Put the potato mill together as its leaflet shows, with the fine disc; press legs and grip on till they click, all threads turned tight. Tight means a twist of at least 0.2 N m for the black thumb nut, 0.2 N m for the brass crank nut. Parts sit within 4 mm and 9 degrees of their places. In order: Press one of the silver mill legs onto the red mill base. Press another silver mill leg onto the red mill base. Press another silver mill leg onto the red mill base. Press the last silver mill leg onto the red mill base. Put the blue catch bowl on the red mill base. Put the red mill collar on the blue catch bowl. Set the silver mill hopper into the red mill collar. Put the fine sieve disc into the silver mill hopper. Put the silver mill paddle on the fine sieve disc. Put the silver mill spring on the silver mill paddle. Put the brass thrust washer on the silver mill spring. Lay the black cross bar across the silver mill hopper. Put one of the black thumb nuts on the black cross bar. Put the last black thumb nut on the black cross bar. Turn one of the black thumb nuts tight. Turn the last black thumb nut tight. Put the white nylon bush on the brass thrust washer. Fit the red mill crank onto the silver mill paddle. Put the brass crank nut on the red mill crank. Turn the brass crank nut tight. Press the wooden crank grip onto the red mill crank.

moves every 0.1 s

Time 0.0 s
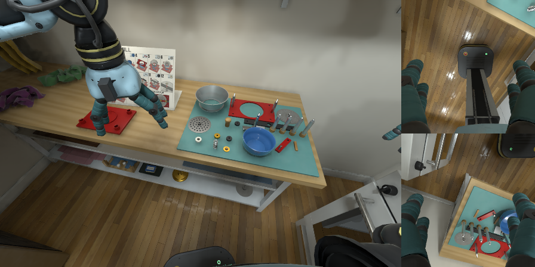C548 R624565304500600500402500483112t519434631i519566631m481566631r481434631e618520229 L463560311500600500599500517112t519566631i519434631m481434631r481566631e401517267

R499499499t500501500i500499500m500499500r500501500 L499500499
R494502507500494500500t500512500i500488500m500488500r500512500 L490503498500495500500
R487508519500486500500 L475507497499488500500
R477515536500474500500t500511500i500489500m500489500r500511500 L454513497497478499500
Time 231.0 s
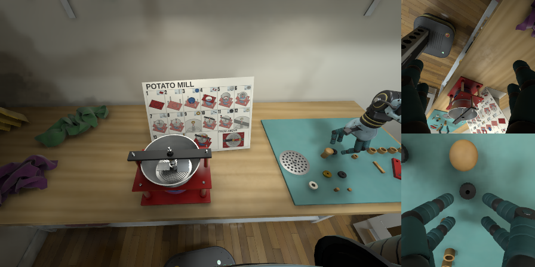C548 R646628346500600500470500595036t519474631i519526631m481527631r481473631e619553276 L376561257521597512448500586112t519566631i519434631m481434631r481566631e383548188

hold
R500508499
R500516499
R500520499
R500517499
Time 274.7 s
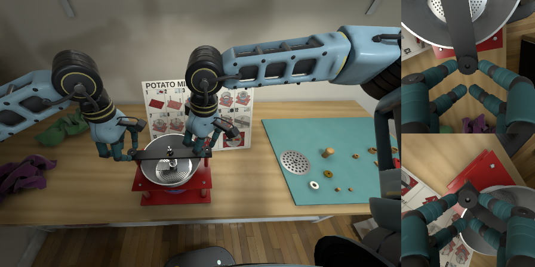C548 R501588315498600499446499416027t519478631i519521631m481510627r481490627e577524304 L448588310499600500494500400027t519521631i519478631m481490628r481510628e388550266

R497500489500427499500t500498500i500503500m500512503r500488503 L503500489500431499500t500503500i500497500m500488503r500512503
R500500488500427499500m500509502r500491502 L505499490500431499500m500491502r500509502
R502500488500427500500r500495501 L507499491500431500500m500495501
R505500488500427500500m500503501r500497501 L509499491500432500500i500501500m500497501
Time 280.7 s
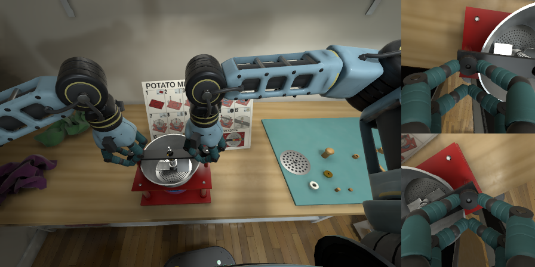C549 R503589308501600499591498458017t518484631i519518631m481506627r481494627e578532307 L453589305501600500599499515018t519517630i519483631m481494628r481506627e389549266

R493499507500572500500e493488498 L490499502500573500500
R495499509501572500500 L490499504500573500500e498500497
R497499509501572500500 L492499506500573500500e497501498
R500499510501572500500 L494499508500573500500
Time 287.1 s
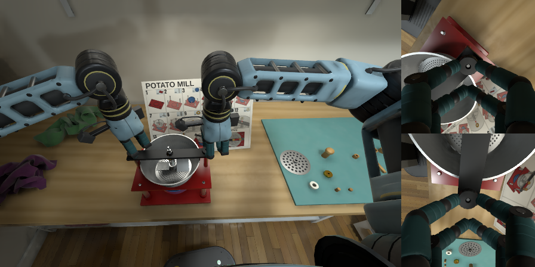C549 R509589313501600502492498600016t519484630i519516630m481505626r481496626e585539306 L456589313500600500439500579016t519516629i519484631m481495626r481505626e393545270

R496499488500571501500e496493500 L504499488500573500500
R494499489500571500500e494491501 L502499488500573500500
R492499491500570500500 L499499488500573500500
R491499493500570500500 L496499488500573500500
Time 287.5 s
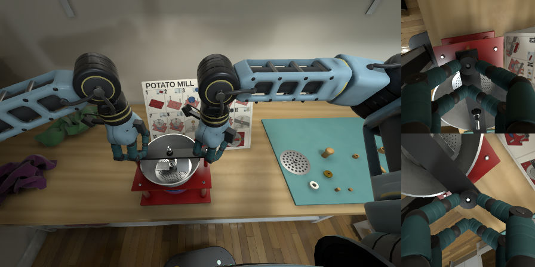C548 R508589309502600501561498579016t519484630i519516630m481505626r481496626e583536306 L457589309500600500512500599016t519516629i519484631m481495626r481505626e392547270

R490499494501571501500 L494499489500573500500
R489499497501571501500 L493499491500573500500
R488499499500571501500e490491501 L492499493500570500500
R489498501500570500500e490488500 L494499495501549500500
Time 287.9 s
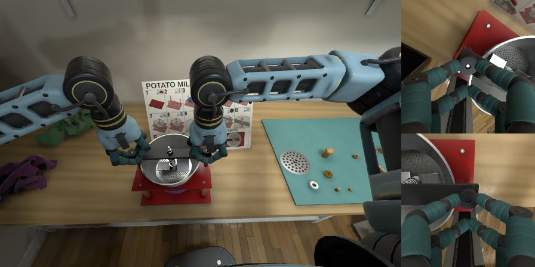C548 R505589308502600499600498496016t519484630i519516630m481505626r481496626e580534307 L455589306500600500589500546016t519516629i519484631m481495626r481505626e390548268

R490498503500566500500 L497499497501526500500
R493499503501547500500
hold
hold
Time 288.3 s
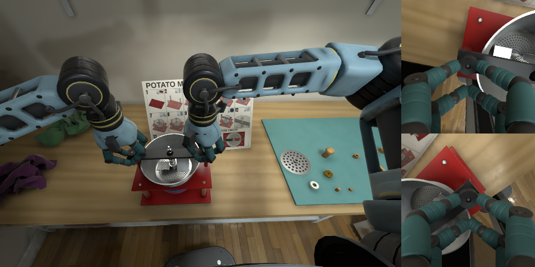C549 R502589309501600499580498440016t519484630i519516630m481505626r481496626e578531307 L454588305500600500597500524016t519516629i519484631m481495626r481505626e390549267

hold
hold
R499498501500515501500 L498498499500515500500
R497498503500531501500 L496499498500531500500t500472485i500543468
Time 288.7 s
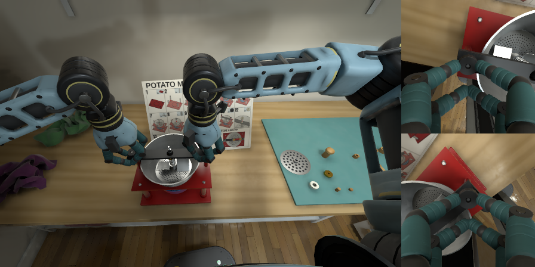C549 R502589309501600499576498436016t519484630i519516630m481505626r481496626e578531307 L454588305500600500598500521016t519516629i519484631m481495626r481505626e389549267

R496498505500542500500 L494499499500543500500
R497499506501545500500 L493499499500546499500
R498499506501546500500i501458469 L493499500500547499500e498498496
R499498506501547500500 L494499501500547500500
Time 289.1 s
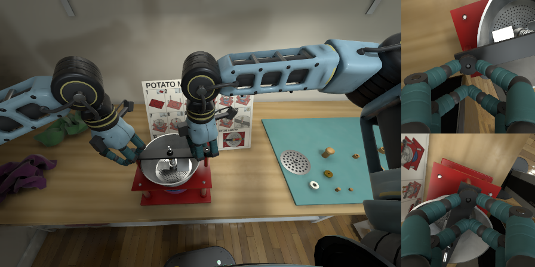C548 R501589311500600498541499409016t519484630i519516630m481505626r481496626e577529307 L452588305500600500597500476016t519516629i519484631m481495626r481505626e388550265

R500498506500547500500e498492498 L494499503500547500500
R501498506500546500500e499491497 L495499503500546500500
R502498506500546500500 L496499504500546500500
R503498506501546500500 L496499504500546500500
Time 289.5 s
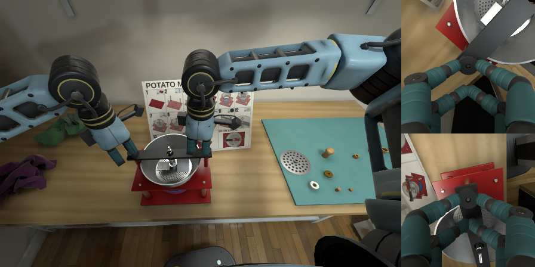C549 R500589313499600499479498402016t519484630i519516630m481505626r481496626e577527305 L449589307500600499565499424016t519516630i519484631m481495626r481505626e388549264

R504498506501546500500i501458469 L497499505500547500500
R505498505500546500500t500528485i501458469 L498499506500547500500
R506498504500547500500i501458469 L499499506500547500500
R506498504500544500500i501458469 L500499506500545500500
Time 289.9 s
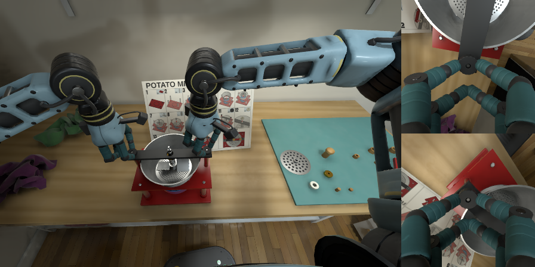C549 R502589315498600500431499428016t518484630i519516630m481505626r481496626e578525304 L448588309500600499515499401016t520516630i519484631m481495626r481505626e388550265

R505498502500531500500i501458469 L501499504500532500500
R503498501500517500500i501458469 L501499501500518500500
Ri501457469
Ri501457469 Lt497471485i501543468
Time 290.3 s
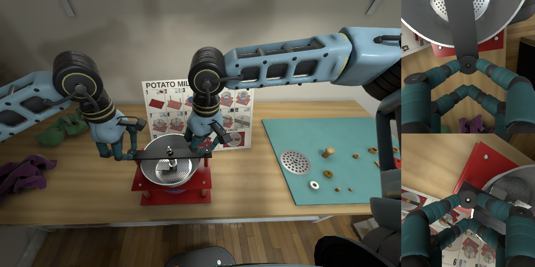C549 R503589316498600500414498450016t518484630i519516630m481505626r481496626e579524304 L448588310499600499488499401016t521516630i519484631m481495626r481505626e389551266

Ri501457469 Li501543468
R501498500500501500500i501457469 Li502543468
R502498500500510500500i501457468 Li502543467
R503498501500519500500 Li502543467
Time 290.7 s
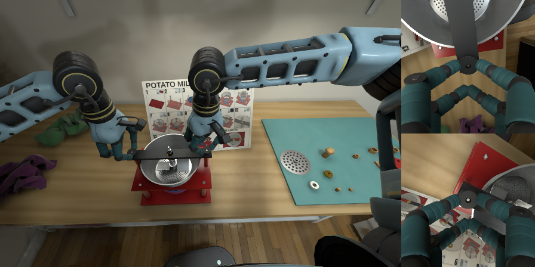C549 R503589316498600500412498452016t518484630i519517630m481505626r481496626e579524304 L448588310499600499488499401017t520516630i519484631m481495626r481505626e389551266

R504498501500526500500 Li502543467
R505498501500527500500e500493497 Li502543467
R504498500500520499500 Li502543467
Li502543467
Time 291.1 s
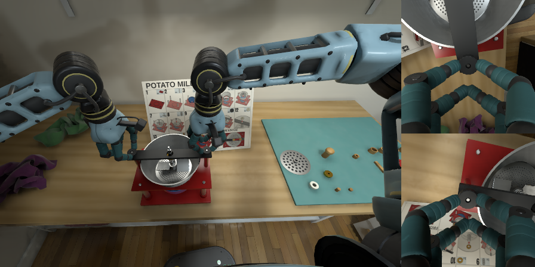C549 R504589317498600500403498476017t517484630i519517630m481505626r481496626e579522303 L448589310499600499488499401017t520517630i519484631m481495626r481505626e389551266

Li502543467
Li502543467
Li502543467
R500499500500497500500t501522490i501465479m500476484r500523484 Li502543467
R497499499500477500500t500508498i500487495m500491496r500509496 Li503543467
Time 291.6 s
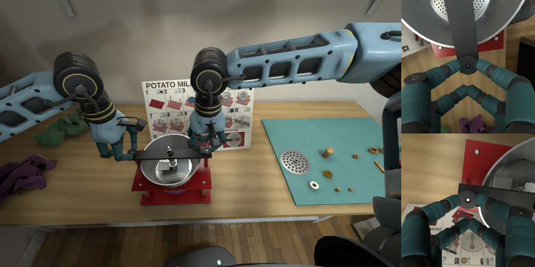C549 R504589317499600501402499481017t517484630i519517630m481506627r481496626e579522303 L448589310499600499488499401017t520516630i519484631m481495626r481505626e389551266

R494498497500455500500t500499500i500501500m500501500r500499500 Li503543467
R492499495500438500500t500497500i500503500m500503500r500497500 Li503543467
R492499492500431500500t500495500i500505500m500504500r500495500 Li503543467
R493500490500429500500t501492500i500506500m500511502r500488502 Li503543467
